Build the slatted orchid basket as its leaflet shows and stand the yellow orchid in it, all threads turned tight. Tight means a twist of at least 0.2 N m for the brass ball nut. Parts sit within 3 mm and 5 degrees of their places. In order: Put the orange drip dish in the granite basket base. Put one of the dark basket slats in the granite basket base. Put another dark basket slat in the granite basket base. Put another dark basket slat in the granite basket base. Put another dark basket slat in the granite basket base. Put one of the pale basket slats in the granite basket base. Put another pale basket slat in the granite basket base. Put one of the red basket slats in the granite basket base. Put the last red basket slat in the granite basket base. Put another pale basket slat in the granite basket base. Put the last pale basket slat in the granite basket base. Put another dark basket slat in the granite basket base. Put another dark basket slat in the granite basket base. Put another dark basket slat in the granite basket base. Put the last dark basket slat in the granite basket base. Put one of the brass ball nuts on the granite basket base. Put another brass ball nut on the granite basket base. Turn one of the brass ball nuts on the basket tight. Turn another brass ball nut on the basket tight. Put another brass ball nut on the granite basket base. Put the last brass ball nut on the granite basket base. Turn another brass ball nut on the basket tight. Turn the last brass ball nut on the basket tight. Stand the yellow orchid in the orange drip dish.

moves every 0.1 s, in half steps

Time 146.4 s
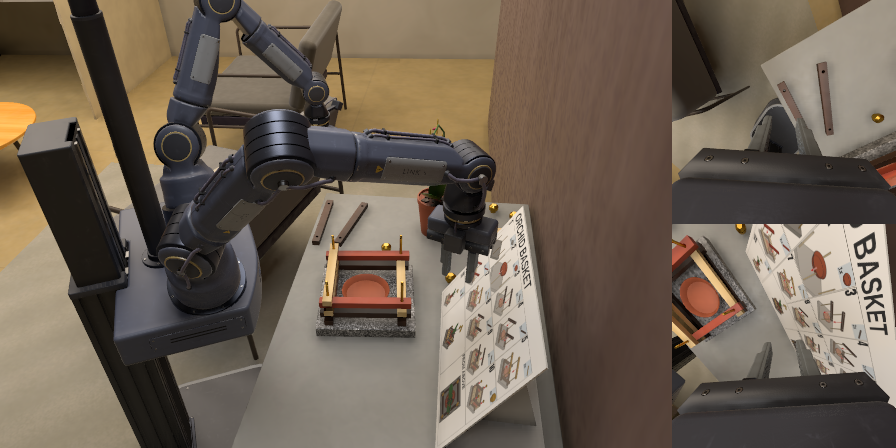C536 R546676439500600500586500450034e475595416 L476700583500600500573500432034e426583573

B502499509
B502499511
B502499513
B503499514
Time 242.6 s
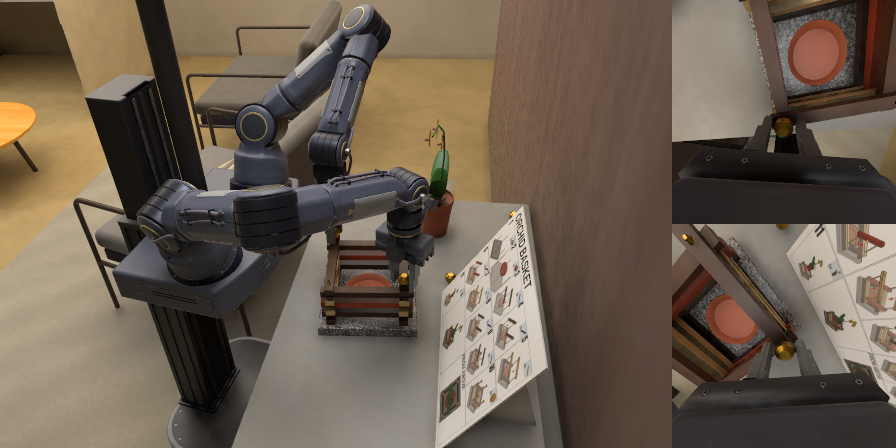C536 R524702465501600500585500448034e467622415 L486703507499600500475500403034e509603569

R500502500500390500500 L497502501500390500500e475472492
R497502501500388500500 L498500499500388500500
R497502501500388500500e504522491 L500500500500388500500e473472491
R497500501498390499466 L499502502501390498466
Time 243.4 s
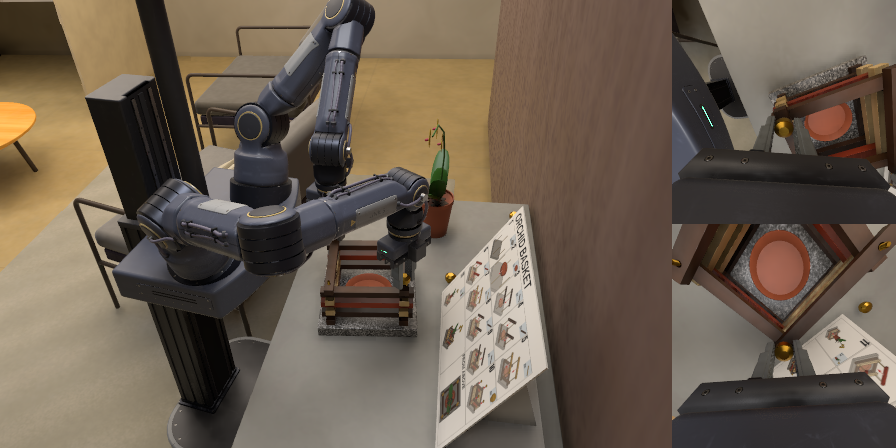C536 R523702465500600500573500568025e468630411 L486703507499600500587501450025e500593564

hold
hold
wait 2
R500500500500532500500 L500500500499534497500
R500500500500566500500e500490504 L500500500499568497500e513514514
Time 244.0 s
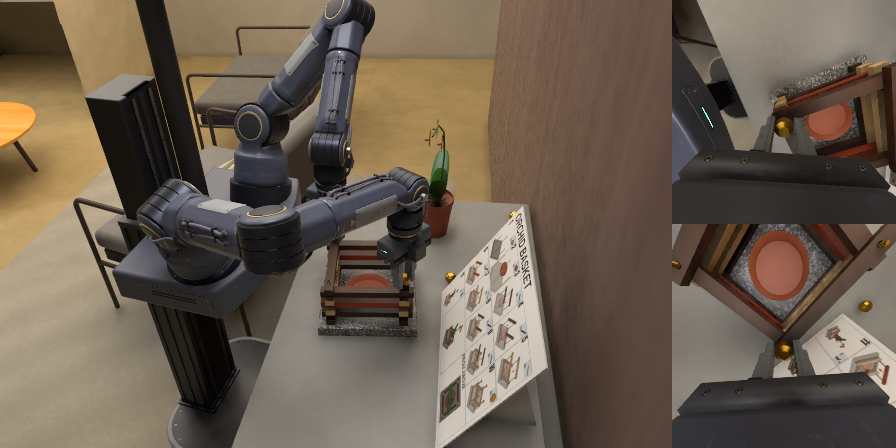C536 R523702465500600500579500562025e468629412 L486703507500600500582501443025e500594564

R500500500500590500500 L500500500499592497500
R500500500500604500500 L500500500500604500500e523524518
R500500500500612500500 L500500500500610500500
R500500500500614500500e498478510 L500500500500612500500e523528517
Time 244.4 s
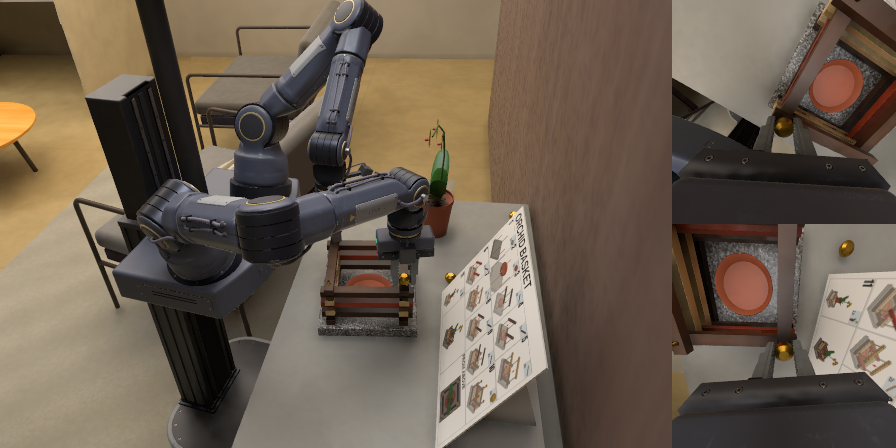C536 R524702465500600500600500505025e468626413 L486703507500600500533500405025e505599567

R498500499500614500500 L500500500500612500500
R498500499500614500500 L500500500500612500500e523530517
R498500499500614500500 L500500500500612500500
R498500499500614500500e496476514 L499500502500614500500e522530516
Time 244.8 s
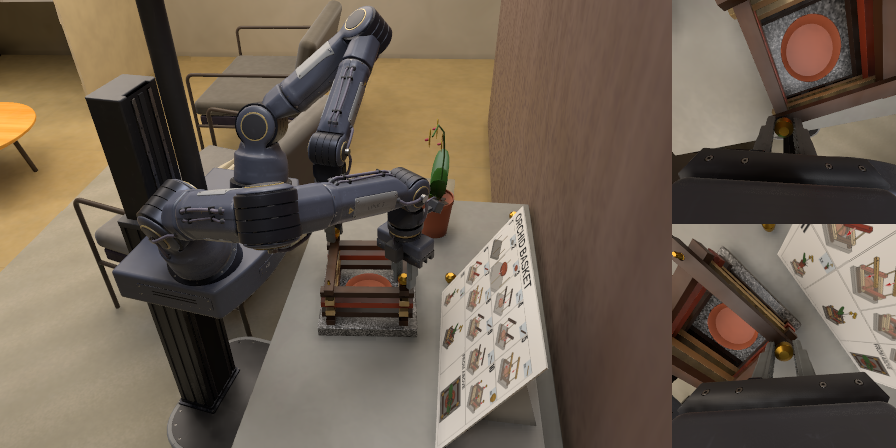C536 R524703465500600500564500423025e467621416 L486703507500600500444500417025e510605570

R498500499500614500500 L499500502501614498500
R497500501500614500500e498476514 L499500502501612498500e519530512
R497500501500614500500 L499500502500612500500
R497500501500614500500 L499500502500612500500e517532512
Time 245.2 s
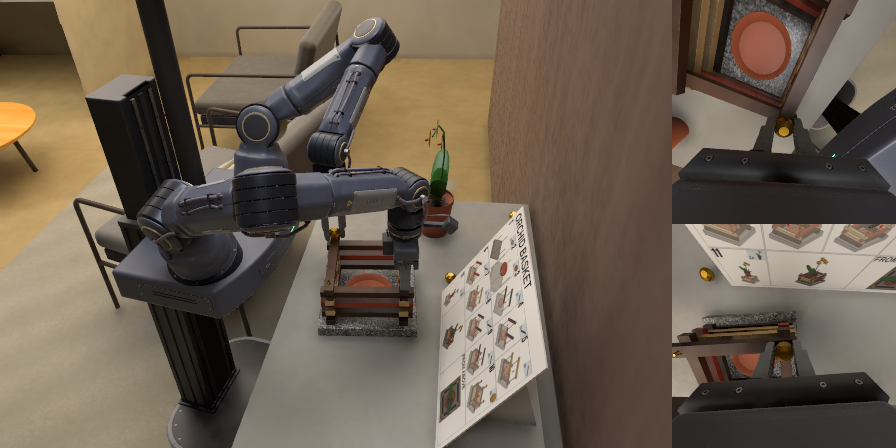C536 R524703465500600500485500401025e467616419 L486703507500600500401500486025e515612572

R497500501500610500500 L499500502500610500500
R497500501500610500500e497478518 L499500502501612498500e514530508
R497500501500612500500 L500500500501612498500
R497500503500612500500 L500500500500610500500e514530508
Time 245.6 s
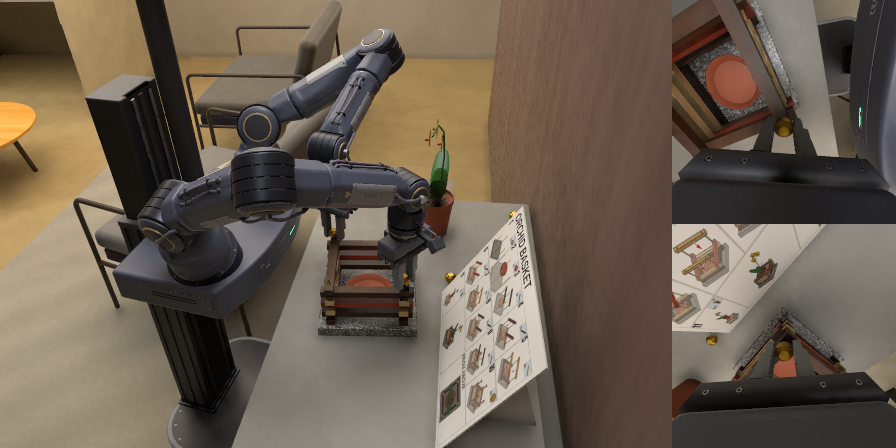C536 R524703464500600500418500443025e466611423 L486703507500600500422500562025e518619573

R498500504500612500500 L500500500500612500500
R498500504500610500500e498480521 L500500500501612498500e514528504
R498500504500612500500 L500500500501612498500
R498500504501610498510 L500500500500610500510
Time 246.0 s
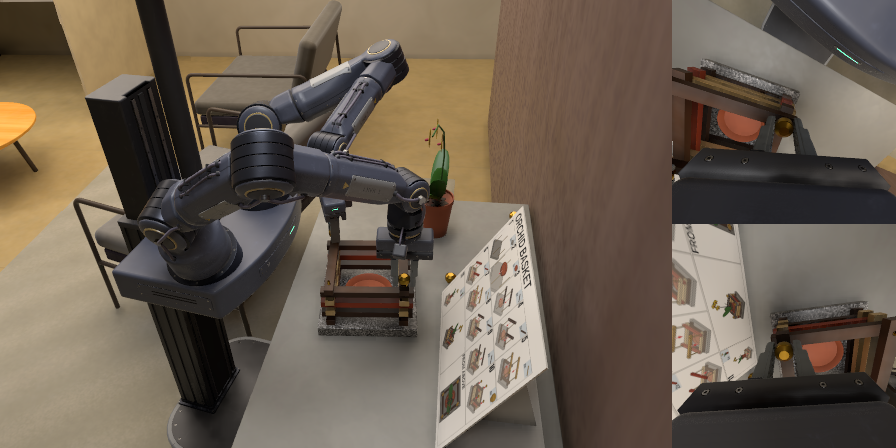C536 R524703464500600500402500521025e466606428 L486703507500600500492500600025e521626574

R499500502501600498509 L500500500500600500509e508524506
R501500503500576500500 L500500500501576498500
R501500503500514500500e500500500 L500500500501516498500
R497502501500454500500 L497502501500456500500
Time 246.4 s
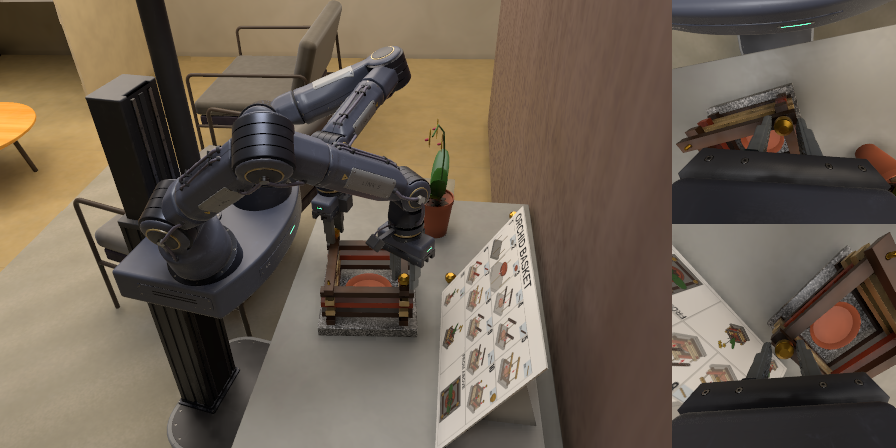C536 R524702465500600500423500564035e466603432 L487703507501600500540500592035e522629574

R496502498500412500500 L496502500500414500500e493478501
R497502501500394500500 L497502501500394500500
R498502499500388500500e501524472 L497502501498388499500e489472500
R498502499500390500500 L498502499498388499500
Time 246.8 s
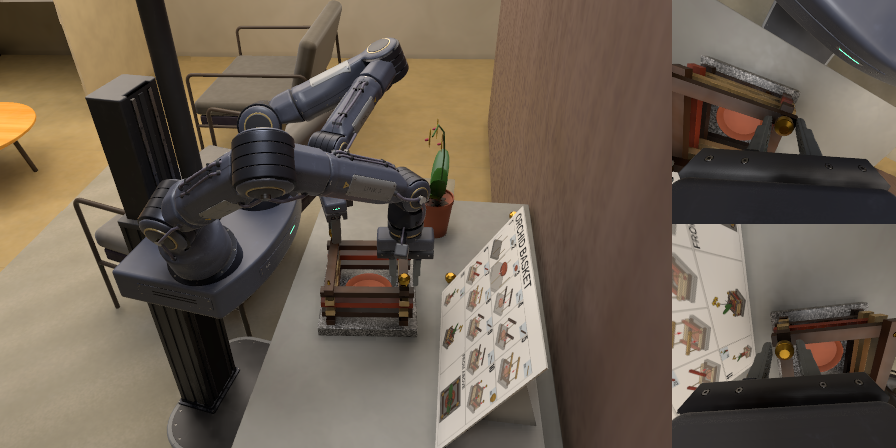C536 R524703465500600500400500498034e466607427 L487703507501600500470500595034e520624574

R497502501500390500500 L498502499500388500500
R497500501500388500500e501524477 L498502499500388500500e486468498
R498500499500388500500 L497502501498390499500
R498502499500390500500e501526477 L497502501500390500500e485470500
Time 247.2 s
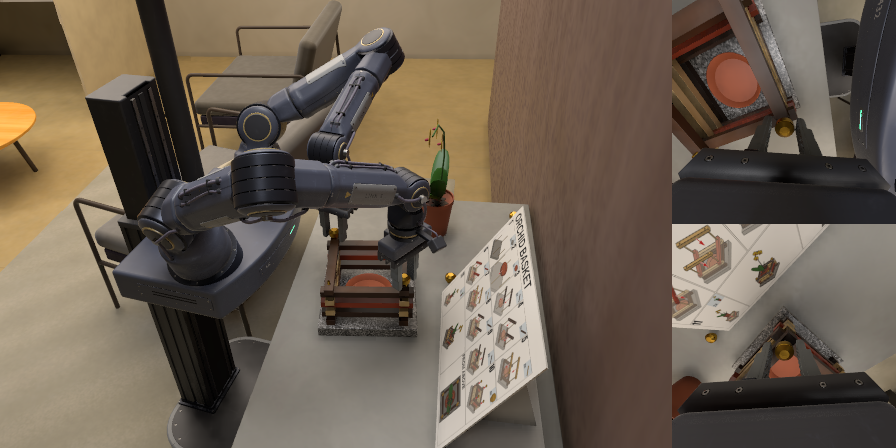C536 R524703465500600500434500425034e466612422 L487703507501600500409501542034e517617573

R497502501500390500500 L497500501499388502500
R497502501500388500500 L498500499500386500500e484468497
R499500502500386500500 L497500501498388499500
R498500499500390500500e503526482 L498502499498390499500e480468496
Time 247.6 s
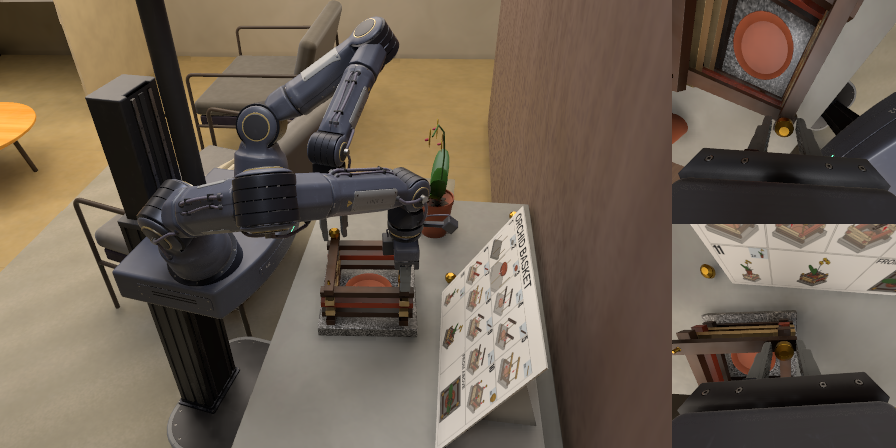C536 R524703465500600500509500400034e467617418 L487703507501600500407501463034e513610572

R497502501500388500500 L497502501500388500500
R497502501501388498500 L499502502500388500500e479470493
R499502502499388497500 L499502502500388500500
R499502502498388499500e503524488 L497502501498388499500e477470492
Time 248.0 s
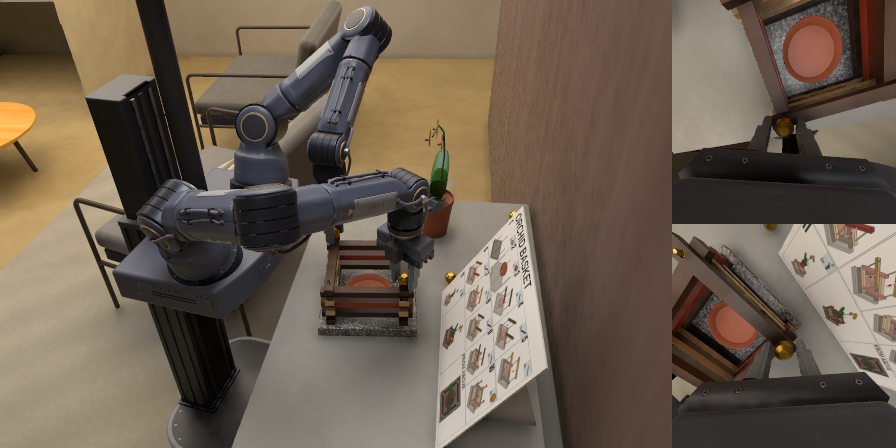C536 R524703465500600500579500439034e467622415 L487703507501600501464501407034e509604569

R497500501500388500500 L498500499498388499500
R498502499500386500500e503524488 L497502501498388499500
R498502499498388499500 L497502501499388502500
R497502501498392499466e503522493 L499502502499392502466e477476492
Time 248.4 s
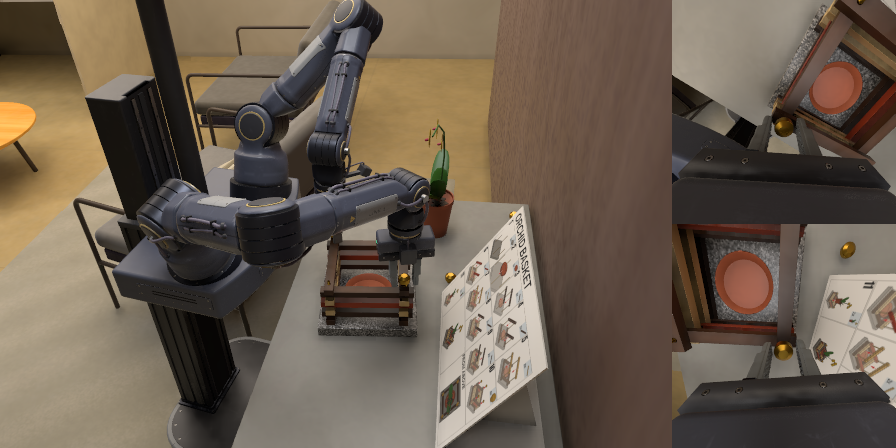C536 R524703464500600500598500518034e468627413 L486703507500600500545500411034e504597566

R497500501500404500500 L500502500498404499500
R499502502500426500500 L498502499498426499500
R499502502500484500500 L497500501500484500500e497498503
R499500502500546500500 L497502501500546500500
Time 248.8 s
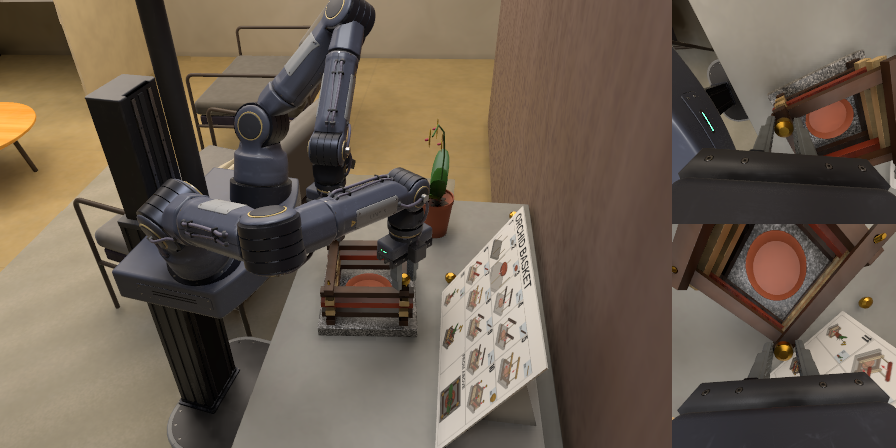C536 R524703465500600500580500561025e468630412 L486703507500600500581500441025e501594565

R500500500500586500500e498484506 L500500500500586500500
R500500500500604500500 L500502500501604498500
R500500500500610500500e499480508 L500502500501610498500e525528517
R500500500500614500500 L500502500500612500500
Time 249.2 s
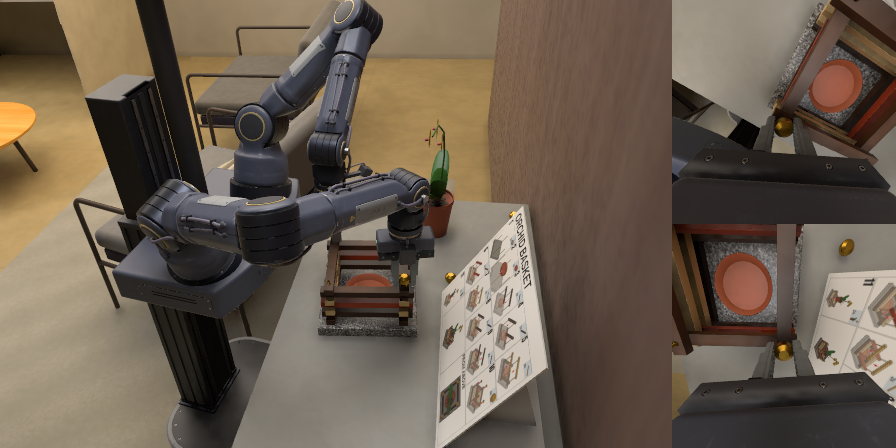C536 R524703465500600500600500494024e468626413 L487703507501600500522500402025e505599567

R500500500500612500500e498476510 L498502499500610500500e523530517
R500500500500614500500 L499502502500614500500
R499500502500610500500e499476513 L499502502500610500500e522530514
R499500502500612500500 L499502502501610498500
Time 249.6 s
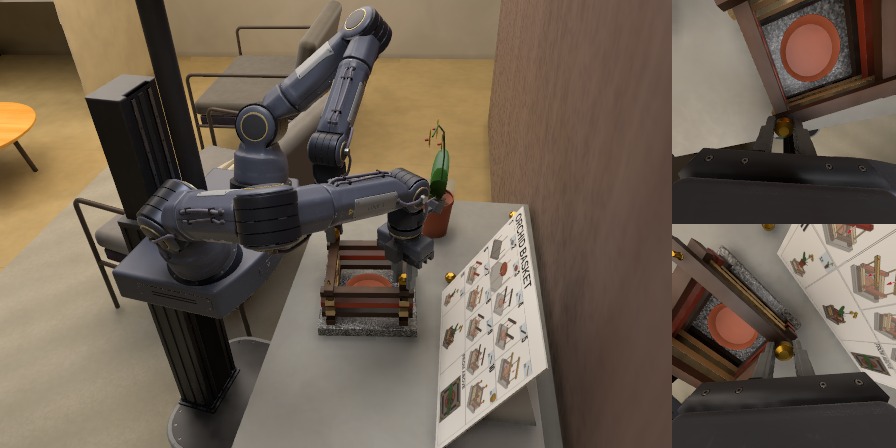C536 R524703465500600500564500423024e467621416 L486703507500600500444500417025e510606570

R499500502500614500500e498474514 L499502502503612499500e521532511
R499500502500612500500 L499502502503612499500
R497500501500612500500e497476516 L499502502501614498500e518532510
R499500502500612500500 L499502502500612500500
